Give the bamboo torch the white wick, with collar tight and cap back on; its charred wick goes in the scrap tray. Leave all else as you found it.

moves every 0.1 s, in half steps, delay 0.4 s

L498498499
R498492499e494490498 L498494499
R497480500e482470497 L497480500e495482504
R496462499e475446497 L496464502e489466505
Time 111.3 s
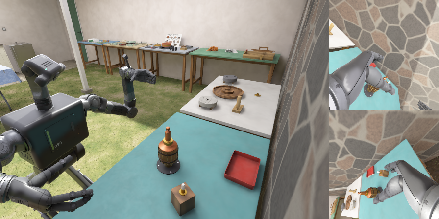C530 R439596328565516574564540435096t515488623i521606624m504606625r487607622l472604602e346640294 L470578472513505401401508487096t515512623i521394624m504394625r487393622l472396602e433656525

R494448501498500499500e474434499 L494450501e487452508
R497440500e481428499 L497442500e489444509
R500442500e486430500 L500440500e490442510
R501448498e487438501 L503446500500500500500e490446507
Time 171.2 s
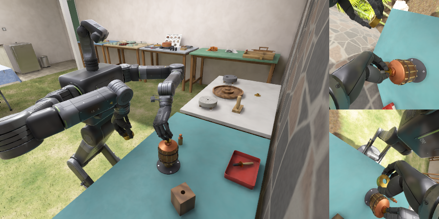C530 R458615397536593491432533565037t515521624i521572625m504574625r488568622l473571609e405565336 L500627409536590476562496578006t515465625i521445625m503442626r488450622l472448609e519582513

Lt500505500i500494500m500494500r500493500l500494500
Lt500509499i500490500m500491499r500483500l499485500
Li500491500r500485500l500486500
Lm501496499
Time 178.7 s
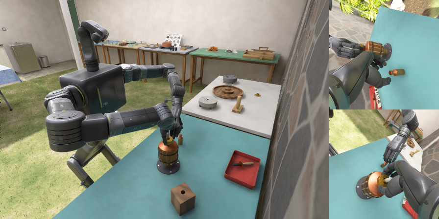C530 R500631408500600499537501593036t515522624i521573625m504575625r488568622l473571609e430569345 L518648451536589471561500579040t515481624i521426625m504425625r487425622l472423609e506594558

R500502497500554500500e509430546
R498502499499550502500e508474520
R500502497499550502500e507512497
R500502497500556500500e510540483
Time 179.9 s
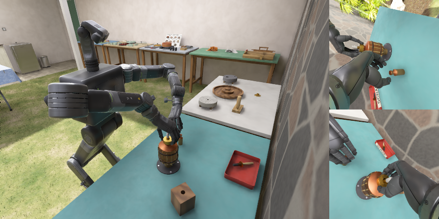C530 R502631409499600501597501474036t516522624i521573625m504574625r488568622l473571609e436552355 L518648451536589471561500579040t515481624i521426625m504425625r487425622l472423609e506593558

R497502493499600502500
R496500495500584500500e533510551
R496500495500552500500
hold
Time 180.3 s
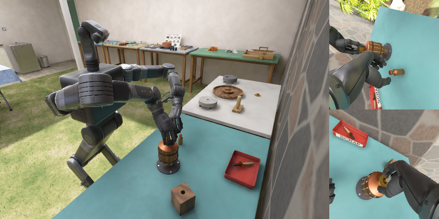C530 R503631409501600501552500414036t516522624i521572625m504574625r488568622l473571609e449552370 L518648451536589471561500579040t515481624i521426625m504425625r487425622l472423609e506593557

hold
Rt502538486
hold
Rt501520495i499488497m501493498
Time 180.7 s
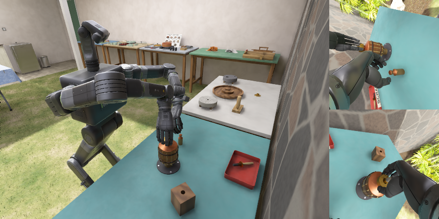C530 R503632408501600500498500400036t516522624i521572625m504574625r488568622l473571609e456554379 L518648451536589471562500579040t515481624i521426625m504425625r487425622l472423609e506594557

Rt501500500i500500501m500499500
R496500499500496500500t500499500i500501500m500501500r500501500l500501500
R494498501500492500500t500499500i500502500m500502500r500502500l500502500
R494496501500474500500t500499500i500502500m500502500r500503500l500503500
R494496501500450500500t500498500i500502500m500503500r500504500l500504500e481482479
R494496501500422500500t499491499i500508499m500508500r500512500l500510500
R494496501500404500500t499492500i500507500m500507501r500510500l500509500
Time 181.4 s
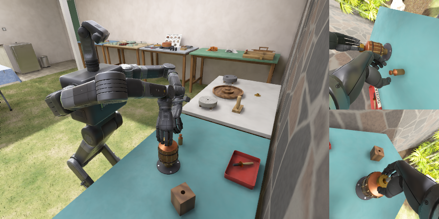C530 R503631408500600500497500400040t516519624i521574626m504575625r488568622l473571609e456554379 L518648451536589471561500579040t515481624i521426625m504425625r487425622l472423609e506594557

R494498501500392500500t499496500i500503500m500503500e448486435
R494498498500390500500m500498500
R494498501500388500500l500501500e431502421
R493498500500386500500t500501500
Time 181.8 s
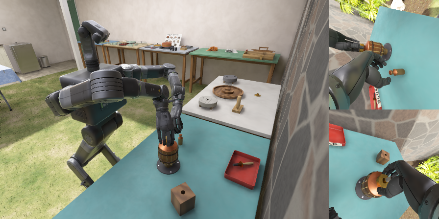C530 R502631409500600500528500404047t516516624i521578625m504580625r488574622l473577609e452551375 L518648451536589471561501579040t515481624i521426625m504425625r487425622l472423609e506593557

R494498498500392500500e430512433
R495498497503402500500
R497498498503412500500e455492473
R497498498502424501500
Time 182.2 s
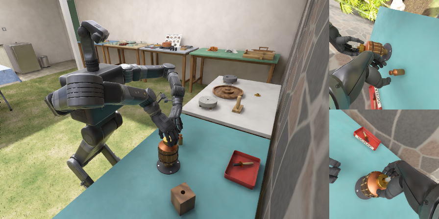C530 R502631409500600500581500442055t515512624i521581625m504582625r488581622l473583609e440550361 L518648451536589471562500579040t515481624i521426625m504425625r487425622l472423609e506593557

R500496497500432500500
R500496497501438498500e485542472
R498498499501438498500e489580460
R496498495501432498500
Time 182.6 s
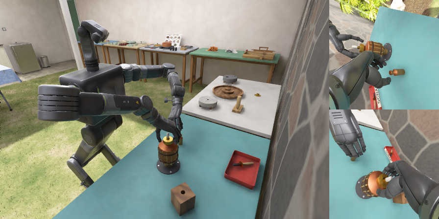C530 R501632409499600500598501518053t515512624i521581625m504581625r488581622l473583609e429551351 L518648451536589471561500579040t515481624i521426625m504425625r487425622l472423609e506593558

R496498495500426500500
R497498498500420500500
R497500500500408500500
R498500499500398500500
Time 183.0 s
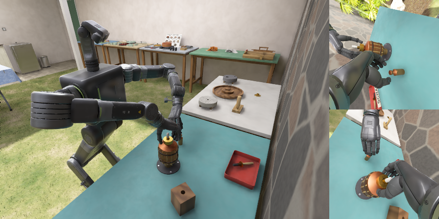C530 R501631409499600500581501558053t515512624i521581625m504581625r488581622l473583609e426557346 L518648451536589471561500579040t515481624i521426625m504425625r487425622l472423609e506594558

R500498497501390498500e566536542
R498498499501388498500
R498498499500388500500
R498500499497386500500e579506579
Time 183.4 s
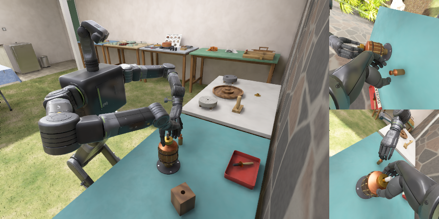C530 R501631408499600500539501592053t515512624i521581625m504581625r488581622l473583609e429572344 L518648451536589471561500579040t515481624i521426625m504425625r487425622l472423609e506593558

R501498498498386499500
R501498498498390499500
R500498497497402500500e549486572
R500498497496420499500t500504500i500497500m500497500r500497500l500497500e535472557
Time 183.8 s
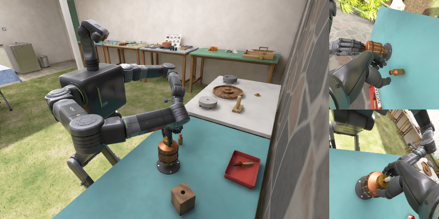C530 R501631408500600501465499594053t515512624i521581625m504581625r488581622l473583609e444579354 L518648451536589471561500579040t515481624i521426625m504425625r487425622l472423609e506593558

R500496497497450498500t500509500i500491500m500491500r500491500l500492500
R497500498498478499500t500512500i500488500m500488500r500488500l500489500
R498496496498492499500t500511500i500488500m500488500r500488500l500489500
Rt500500499i500499500m500500499r500496500l500495500
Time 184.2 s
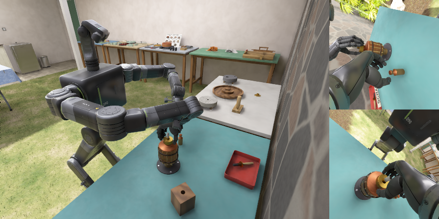C530 R502631408500600501411499545053t515512624i521581625m504581625r488581622l473583609e456579369 L518648451536589471561500579040t515481624i521426625m504425625r487425622l472423609e505593558

Rt501518496i499491498m501497498
R500498497500508500500t503534489i499483495m501492497
R497498498500536500500t505542484i499477493m501488496e490494483
R494498498500566500500t505540485m501487496
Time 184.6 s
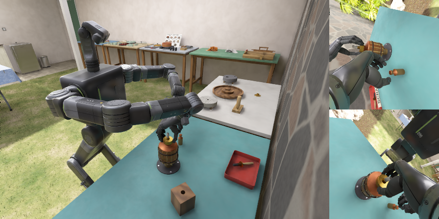C530 R502631408500600500403500523040t515519625i521573626m503574626r488570622l473572609e459576374 L518648451537588471561500579040t515481624i521426625m504425625r487425622l472423609e506594558

R493498500500592500500t505541484i499474492m501484496r500497499l500497500
R493498500501606498500e448504425
R493498500501612498500l500498500
R494498501500616500500e422488420
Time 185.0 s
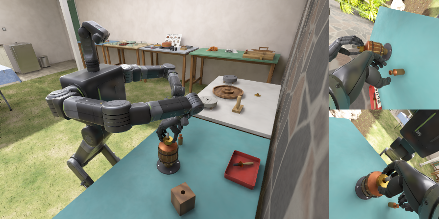C530 R502631407500600500405500531037t514522624i521574626m504575625r487569622l473571609e458576373 L518648451536589471561501579040t515481624i521426625m504425625r487425622l472423609e506594558

R494498501500616500500
R494500501500616500500e419470437 Le500500500
R496500502501614498500
R496498502500610497500e438440470
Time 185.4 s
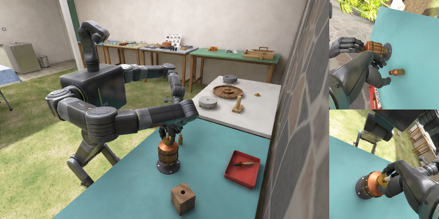C530 R501631408500600500446500584037t514522624i522573626m504575626r487567621l472568609e448576359 L518648451536589471562500579040t515481624i521426625m504425625r487425622l472423609e506594558

R496498502501594498500t507541483i498474492m500484495
R497498500501576498500e474426506
R499498502500566500500e491404530
R499498502498562499500
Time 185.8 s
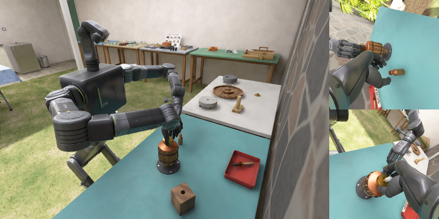C530 R501631408499600499522501598037t514522624i522573626m504575626r487567621l472568609e433571347 L518648451536589471561500579040t515481624i521426625m504425625r487425622l472423609e505594558

R499498502498554499500
R497498500500548500500e512416563
R497498500502546501500e510452541
R497498500502546501500e506494509
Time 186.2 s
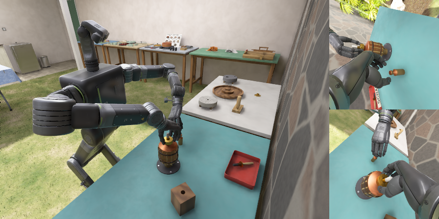C530 R501631408500600500568500574037t515522624i522574626m503575626r487567621l472568609e427555347 L518648451536589471561500579040t515481624i521426625m504425625r487425622l472423609e506593558

R497500500500560500500e510536480
R500498500500582500500e524552480
R500498500500600500500
R502498501500610500500
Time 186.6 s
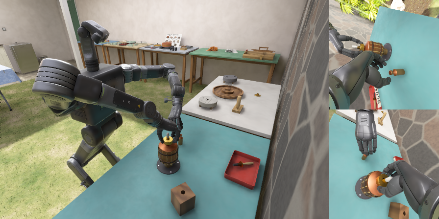C530 R501632409500600500589500545037t516522624i522574626m503574626r487567621l472568609e428539358 L518648451536589471561500579040t515481624i521426625m504425625r487425622l472423609e506594558

R502498501500614500500e571492573
R503498500500616500500
R501498498498616499500t504540484e570522567
R501498498500616500500
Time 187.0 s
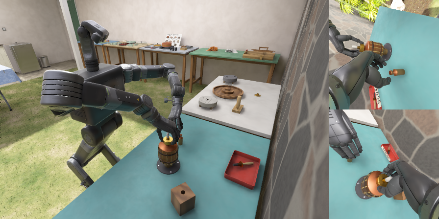C530 R501632409499600500600501491037t516522624i522574626m503574626r487567621l472568609e433545357 L518648451536589471561500579040t515481624i521426625m504425625r487425622l472423609e506593558

R501498496500610500500
R500498497500598500500
R500498497500576500500
R498498496502542501500t504539484m502485495e515510520
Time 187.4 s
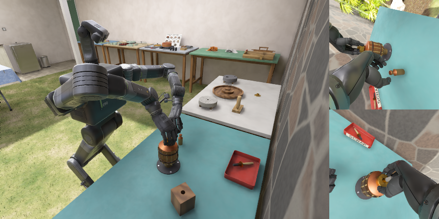C530 R502632409500600500564500423037t516522624i522574626m503574626r487567621l472568609e447546370 L518648451536589471561500579040t515481624i521426625m504425625r487425622l472423609e506593557

hold
hold
Rt503534488i498478494m501487496
R498498499501498498500t501515497i499491498m500494499
